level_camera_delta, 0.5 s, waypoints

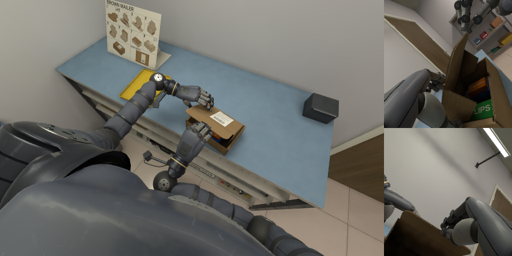R 33 458 271, 52 40 75, 23 -91 33, 0, tips 15 41 124, 21 51 126, 4 50 125, -12 51 122, -27 53 109. L 45 542 414, 58 81 -8, -76 57 32, 75, tips 15 -1 122, 21 -91 126, 4 -91 125, -12 -93 122, -27 -94 108. Base. Head 26 60. Camera 1452, 0 87 50, 100 0 0

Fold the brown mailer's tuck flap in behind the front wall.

R503517504500500500500t500503499i499497499m500499500r500500500l500500500 L500506499499500500510t503510499i500501500m500500500r500500500l500500500 B500500500
